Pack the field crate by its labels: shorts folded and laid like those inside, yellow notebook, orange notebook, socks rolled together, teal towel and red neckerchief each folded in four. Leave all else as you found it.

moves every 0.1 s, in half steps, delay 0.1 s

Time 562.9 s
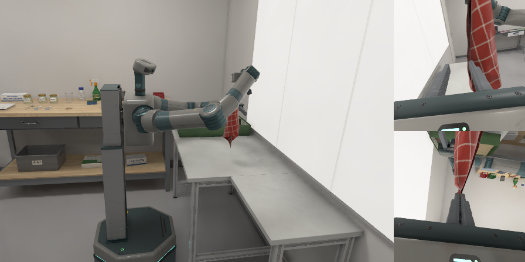C518 R568555663489527596401500489002e526579543 L582608673520509402402500480049e498627779

L506498469e517496477
L508500473e517496477
L509502475e515500478
L509504477e515502478
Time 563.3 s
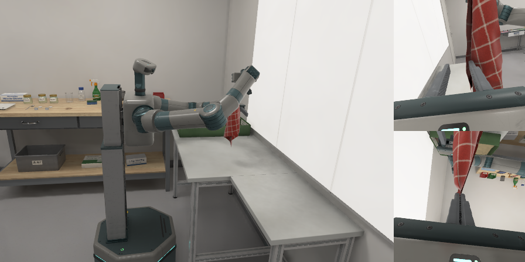C518 R568555663489527596401500488002e526579543 L583608667520509402402500480049e500626776

L504502483
hold
hold
hold
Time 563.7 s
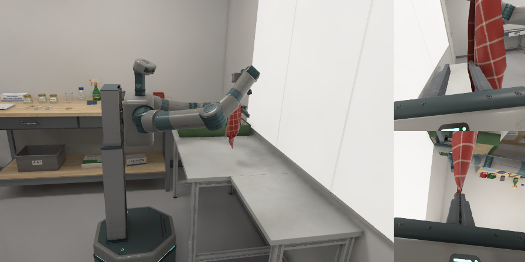C518 R568555662489527596401500489002e526579543 L584609664520509402402500480049e502626774

hold
hold
hold
hold
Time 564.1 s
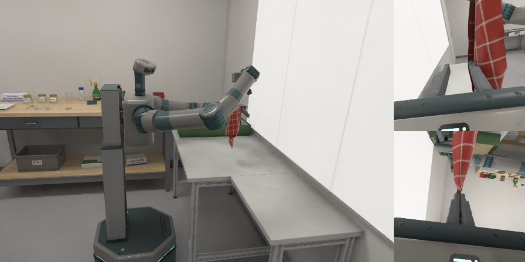C518 R568555662489527596401500489002e526579543 L584609664520509402402500480049e502626774

hold
hold
hold
hold
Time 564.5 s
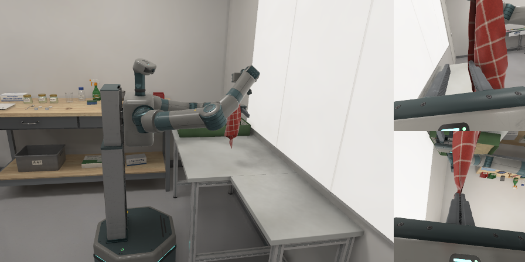C518 R568555662489527596401500489002e526579543 L584609664520509402402500480049e502626774

hold
hold
hold
hold
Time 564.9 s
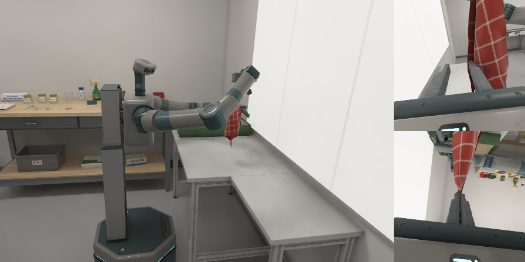C518 R568555662489527596401500488002e526579543 L584609664520509402402500480049e502626774

hold
hold
hold
hold
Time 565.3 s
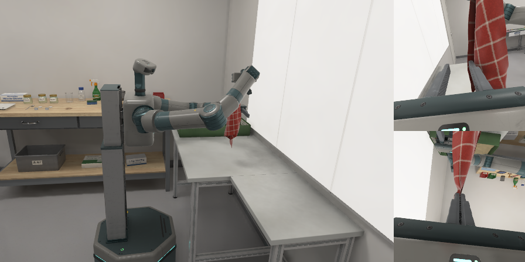C518 R568555662489527596401500488002e526579543 L584609664520509402402500480049e502626774

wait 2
L498514498
L496530499
L495544497
L495546497
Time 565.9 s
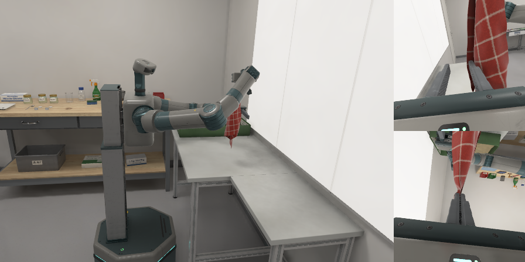C518 R568555662489527596401500489002e526579543 L584613664520509402402500480049e501629774

L495546495
L495546495e495532491
L495548495e495528493
L495546495
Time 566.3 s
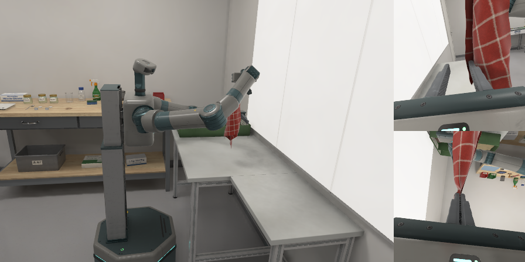C518 R568555662489527596401500489002e526579543 L584621663520509402402500480049e500634773

L497538492
L498528486
L499520482
L499518482
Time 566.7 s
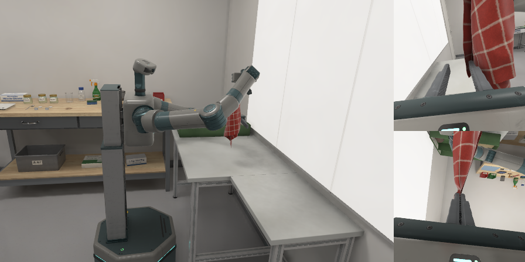C518 R568555663489527596401500489002e526579543 L584626661520509402402500480049e499637772

L500512488
L499506494
hold
hold
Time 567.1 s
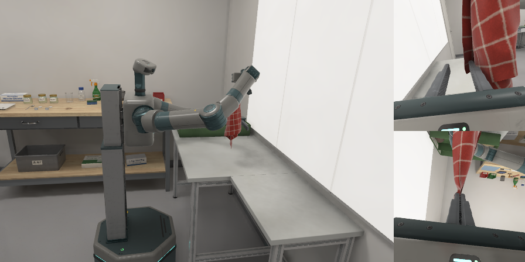C518 R568555662489527596401500489002e526579543 L584629659520509402402500480049e500639770

hold
hold
L495498497500510500500
L493498491500520500500
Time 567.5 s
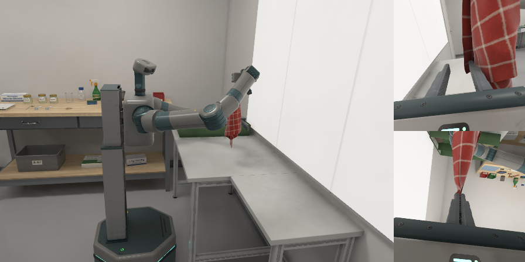C518 R568555662489527596401500488002e526579543 L584629659520509402402500480049e500639770

L492498487500528500500
L492498485500530500500
L492498485500530500500
L490496485500530500500
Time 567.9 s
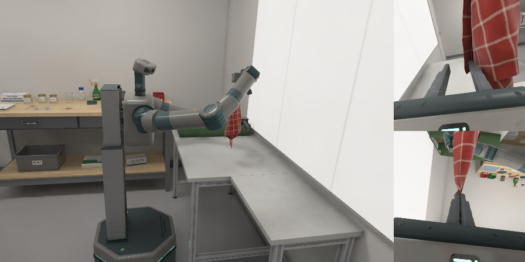C518 R568555662489527596401500489002e526579543 L584629657505509401400500495049e504638763

L490498487500530500500e539468430
L490498487500530500500
L490498487500530500500
L490496485500528498500e537468406
